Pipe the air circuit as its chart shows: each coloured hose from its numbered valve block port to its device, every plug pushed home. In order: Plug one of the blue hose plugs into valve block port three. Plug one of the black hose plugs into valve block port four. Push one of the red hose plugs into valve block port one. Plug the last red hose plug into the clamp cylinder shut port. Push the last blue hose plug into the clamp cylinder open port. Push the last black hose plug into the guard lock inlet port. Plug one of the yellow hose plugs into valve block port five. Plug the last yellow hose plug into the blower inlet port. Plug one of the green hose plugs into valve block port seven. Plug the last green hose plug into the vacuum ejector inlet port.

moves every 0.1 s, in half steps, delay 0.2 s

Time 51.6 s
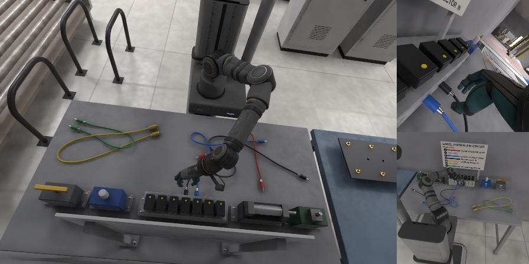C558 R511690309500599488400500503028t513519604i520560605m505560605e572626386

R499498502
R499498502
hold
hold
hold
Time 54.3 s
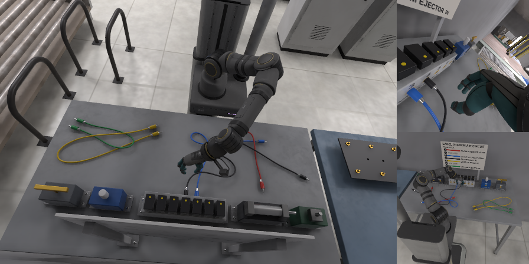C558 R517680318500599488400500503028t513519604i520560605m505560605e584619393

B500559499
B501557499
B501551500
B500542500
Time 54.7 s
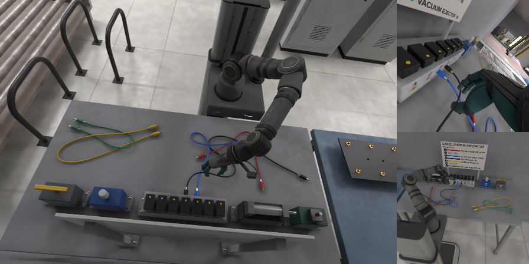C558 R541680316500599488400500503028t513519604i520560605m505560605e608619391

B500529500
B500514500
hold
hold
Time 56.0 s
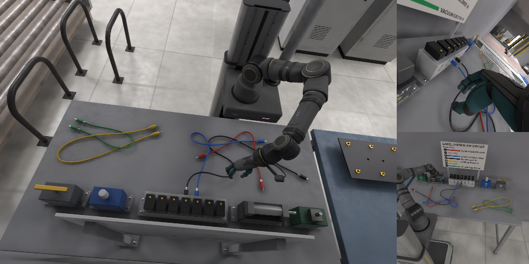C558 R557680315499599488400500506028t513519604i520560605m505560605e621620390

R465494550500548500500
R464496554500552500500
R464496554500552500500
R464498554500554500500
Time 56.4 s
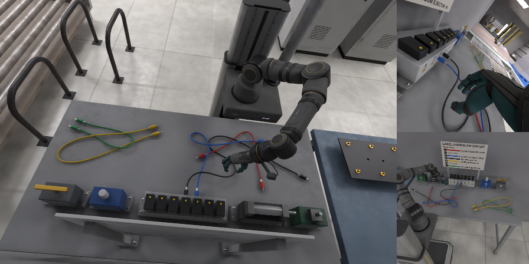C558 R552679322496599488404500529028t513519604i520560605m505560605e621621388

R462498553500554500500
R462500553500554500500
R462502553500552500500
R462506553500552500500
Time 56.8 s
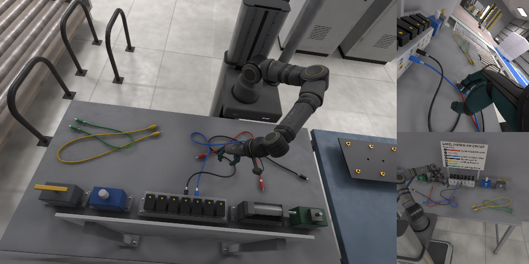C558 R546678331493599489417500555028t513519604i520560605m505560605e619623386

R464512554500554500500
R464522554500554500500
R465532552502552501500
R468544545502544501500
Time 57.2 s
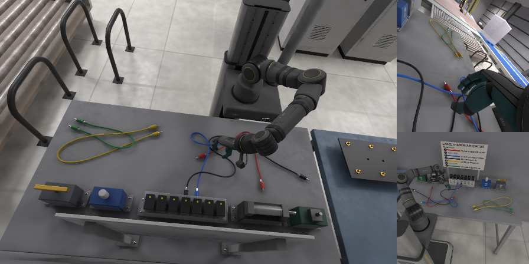C558 R541680339490599491436501577028t513519604i520560605m505560605e616625382

R473550536500536500500
R483546525500524500500
R489538515500514500500
R495524507
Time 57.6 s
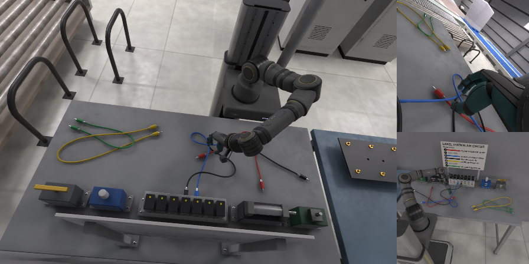C558 R536686346488599494456500590028t513519604i520560605m505560605e613628378

R497516503
hold
hold
hold
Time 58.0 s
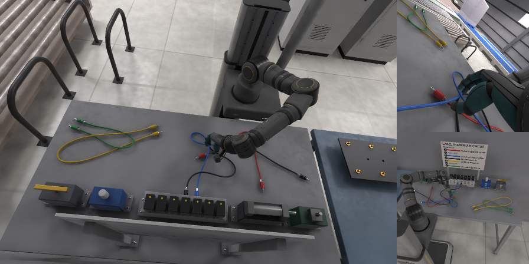C558 R535690347488599495459500591028t513519604i520560605m505560605e612630377

hold
R493502497501502498500t500501500i500499500m500499500
R485508494502502496500t501508499i499496500m500498500
R471516487503504493500t500502500i500498500m500499500
R460526483504506491500t500504500i500498500m500499500
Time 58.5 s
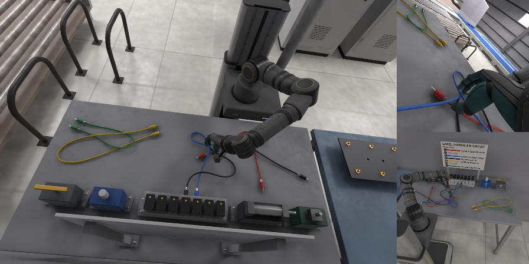C558 R535691347488599495460500592027t513519604i520559605m505559605e611630377

R454532480505508489500t501512497i499493498m500494498
R456536481502506490500t500499500i500499500m501500500
R468536488501504492500t500506499i500496500m500497500
R481534494t499493502i501503501m500501502e476526485
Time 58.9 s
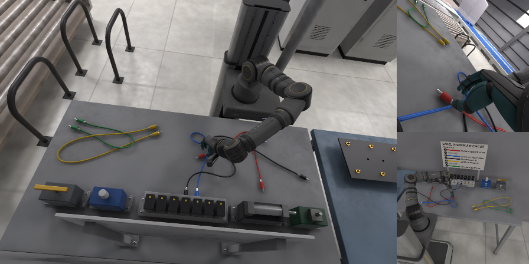C558 R529695345493600498463499593014t513528603i519554604m505556604e602634372

R494530498
R502524501
R507518503
R511512505
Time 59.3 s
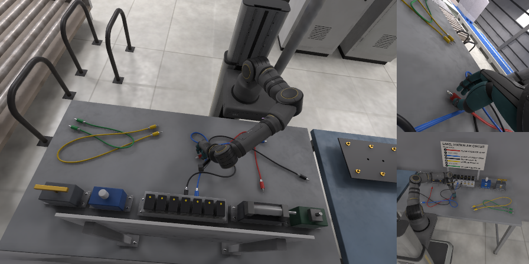C558 R526700344496600498464500593020t513523604i520556605m505556606e599637370

R511508505
R509504504
hold
hold
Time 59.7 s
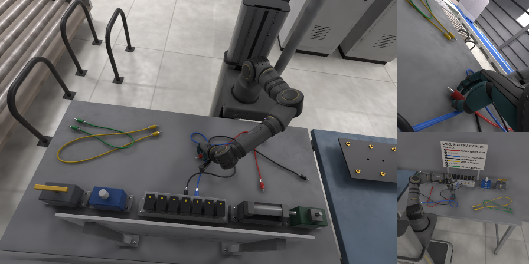C558 R528702344495600498464500593022t513522605i520556605m505556606e601637370

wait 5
R499500502
hold
hold
R500498500
hold
hold
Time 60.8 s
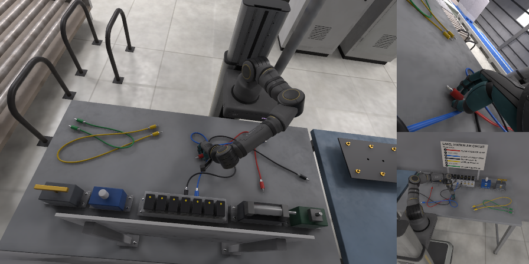C558 R528702345496600498464500593022t513522605i520556605m505556606e601637370

Rt500506500i500495500m500494500
hold
R498500499t500506500i500495500m500494500
Rt500502500i500494500m500498500
Rt500500499i500494500m500499499
Rt500506498i499497499m500495498
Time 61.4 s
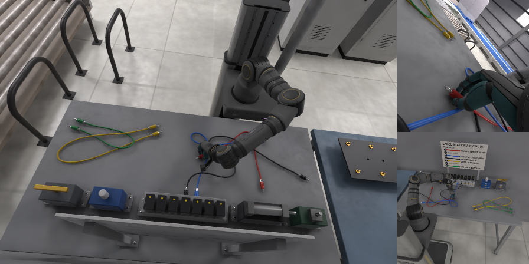C558 R528702345496600498464500593013t513526605i520551606m505552606e601637370

Rt501515496i498495498m500492497
Rt502522492i498492496m499489495
Rt503523492i498491496m499489495
hold
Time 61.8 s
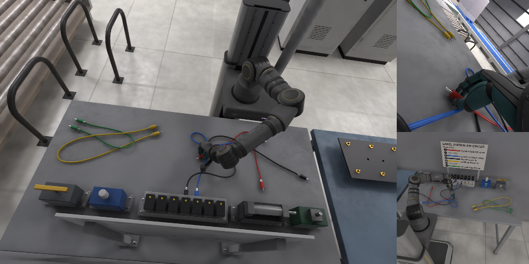C558 R528702344495600498464500593010t512527605i520549606m505550606e601637370

hold
hold
R499494502
R499486502
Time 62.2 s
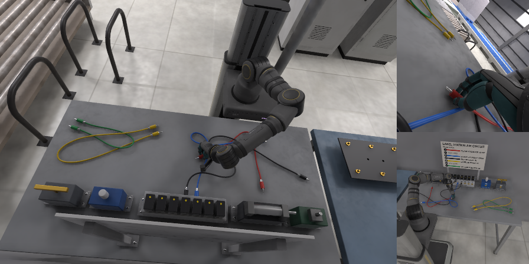C558 R528702344496600498464500593009t512528605i519549605m505550605e601637371

R498470499500498500500
R498454495499496502500
R496436489498488506500
R494426482497480507500
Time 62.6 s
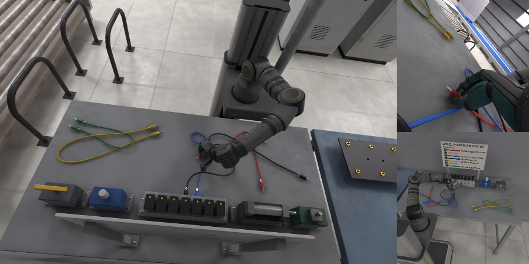C558 R528700345495600498463500593009t513528605i519550605m505550606e601635371

R492418477496472509500
R491414475495466511500
R490412472493464512500
R490412472493462512500
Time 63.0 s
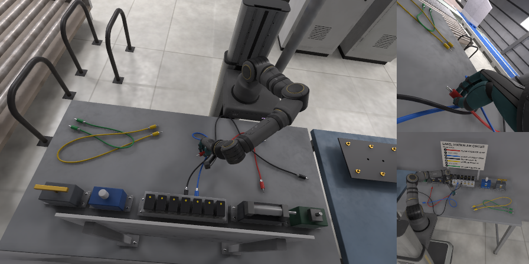C558 R527688342492600495454500589009t513528605i519550605m505550606e604630374

R490414474491464511500
R490420474492466509500
R492436479494472508500
R494452484495480507500e512486514
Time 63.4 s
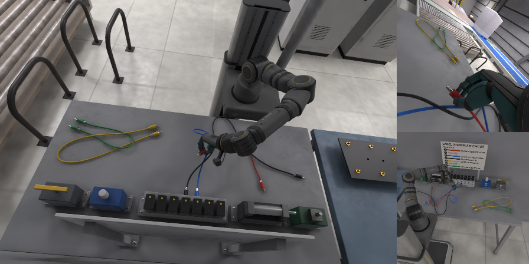C558 R526675337487599489437500578009t513528605i519550605m505550606e607624378

hold
hold
R498494499
R498498499500498500500
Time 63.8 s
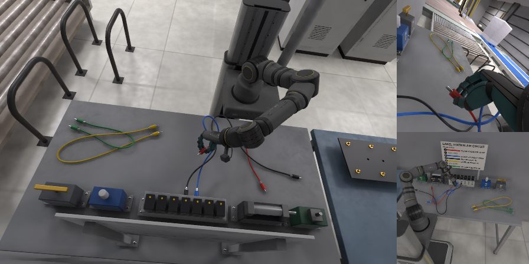C558 R525668335485598485429500570009t513528605i519550605m505550606e609622380

R498498499
hold
hold
hold
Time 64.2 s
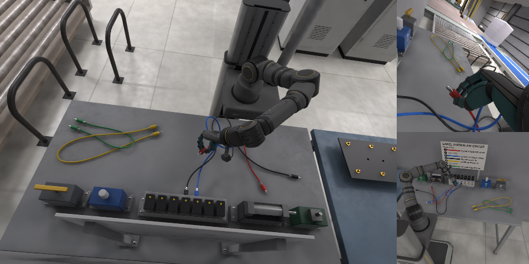C558 R525667335485598485428500570009t513528605i519550605m505550606e609622380

hold
hold
R503504497500496500500
R508510492501490498500
R516520483503480499500
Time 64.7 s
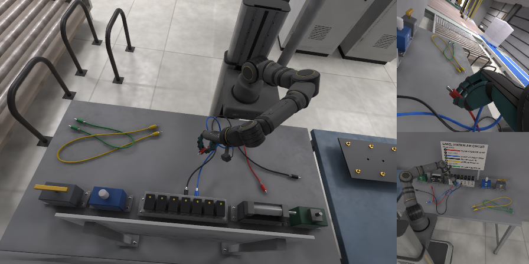C558 R525667335485598485428500569009t513528605i519550605m505550606e609622380

R524528475503470497500
R531534468503462497500
R535534463503458497500
R536532461503456497500
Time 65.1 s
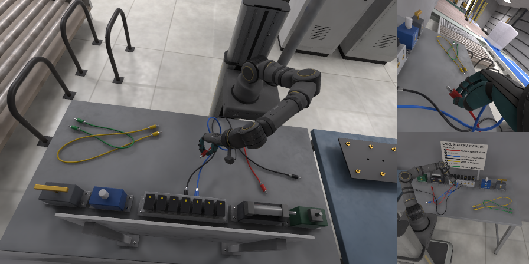C558 R528670332488598484421500561009t513528605i519550605m505550606e611621381

R538530462505454498500
R538532462505454498500
R539536460505454498500
R537544459505456498500
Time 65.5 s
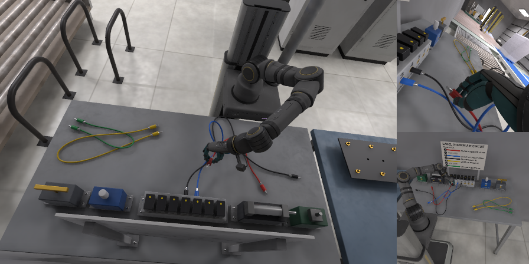C558 R534676326493599485409500540009t513528605i519550605m505550606e614620384

R535556459505458498500
R530562456503464499500
R522564455503472499500
R512550462501482498500
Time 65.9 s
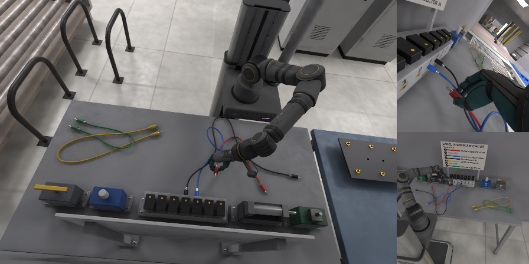C558 R540683320497599487402500518009t513528605i519550605m505550606e615621384

R504534471
R501520483
hold
R498506495
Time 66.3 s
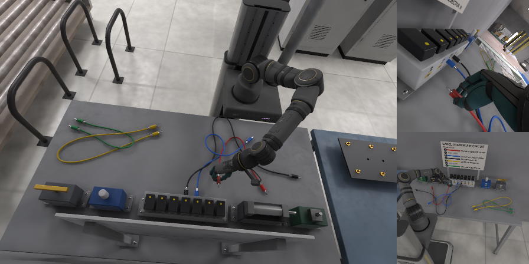C558 R542691314499599487400500508009t513528605i519550605m505550606e613624381

hold
hold
R499500497
hold
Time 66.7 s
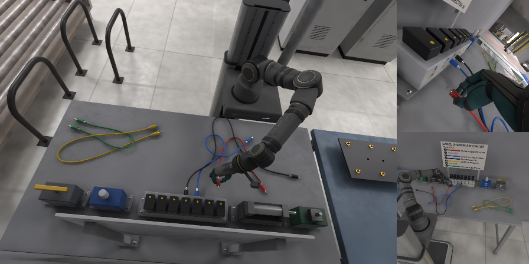C558 R542692313500599487400500507009t513528605i519550605m505550606e613624381

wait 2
R498500495499498502500
R496500489497494501500
R494500478496490500500
R494500469496488500500
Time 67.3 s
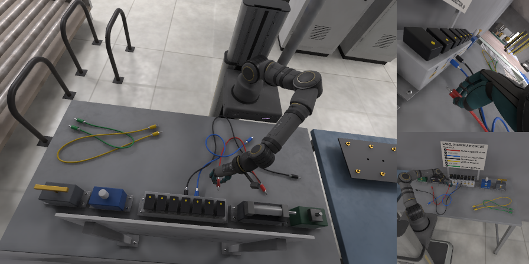C558 R542692312499599487400500507009t513528605i519550605m505550606e613625381

R493500465496488500500
R495500465496490500500
R495498472
R498498475
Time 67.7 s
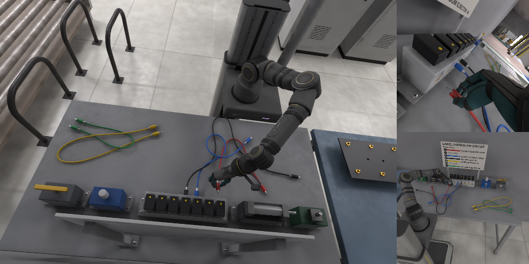C558 R541692308500599485400500501009t513528605i519550605m505550605e611625379

R498500480
R497500481
R497500486t500521491
R498498488
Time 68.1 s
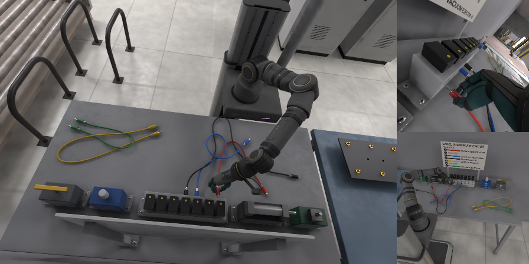C558 R541692304500599484400500499009t514528605i519550605m505550605e609626378

hold
hold
hold
Rt501518493
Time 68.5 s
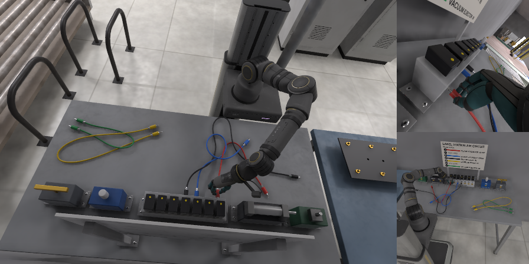C558 R541692302500599484400500499008t513529604i519550605m505550605e608627377

R498500499t500513496i499493498m500493497
Rt500507498i500496499m500496498
hold
R499500497
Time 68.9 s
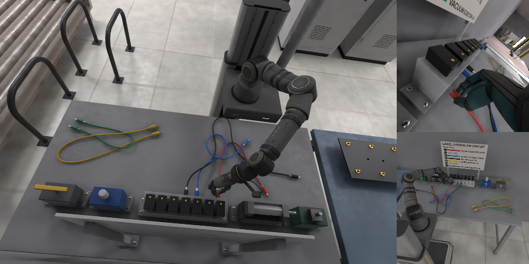C558 R541692302500599483400500499008t513529604i519550605m505549605e608627377

Rt500507498m500497499
R499500493
R499500491m500497499
R498500490t501504499
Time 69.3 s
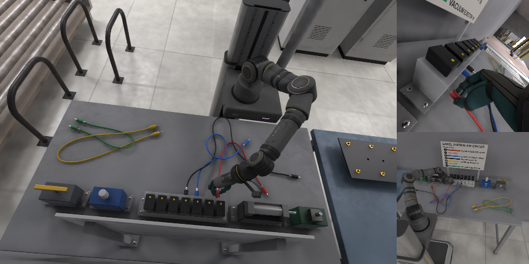C558 R541692302500599483400500499004t512531604i520548605m505548605e608627377

R498500490
R498502490m500499500
R499502493m500498500
hold
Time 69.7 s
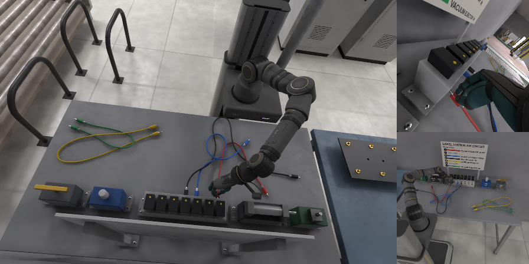C558 R541692301500599483400500499000t512535603i519547604m505546604e607628376

hold
hold
hold
Rt501500500i500501500m500501499
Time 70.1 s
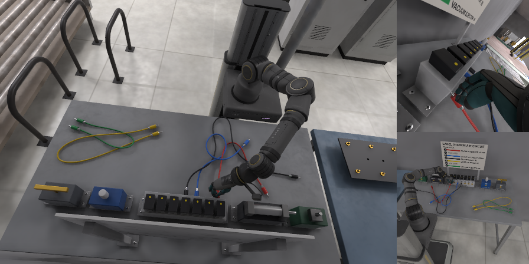C558 R541692300500599483400500499000t512535603i519546604m505546605e607628376

Rt501493501i501506501m501506500
Rt501486502i501511501m501512501
R497500501t500485501i500512501m500513501
hold
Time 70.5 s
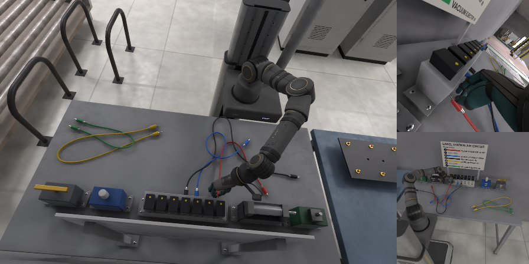C558 R541692300500599483400500499010t513529604i520552605m506551605e607628376

Rt500495500
hold
hold
hold
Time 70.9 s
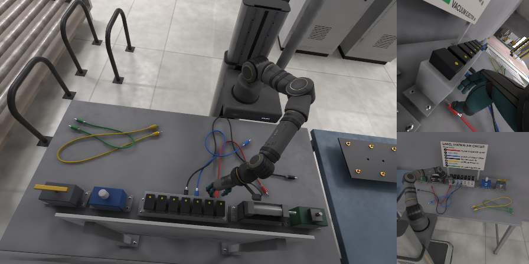C558 R541692300500599483400500499029t513519604i520560606m505560605e607628376

hold
R500496504
R499494513
R501488524
R500482535
R502482536
R503486529
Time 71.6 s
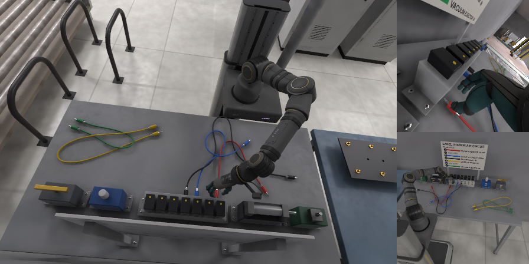C558 R541691302500599483400500499029t513519604i520560606m505560605e609626378

R500490520
R499494513
R499496508
R499496506
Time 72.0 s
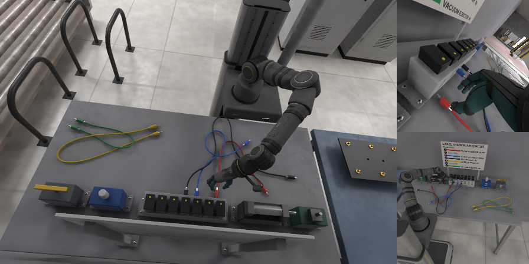C558 R541689307500599483400500499029t513519604i520560606m505560605e611623380

hold
hold
hold
hold
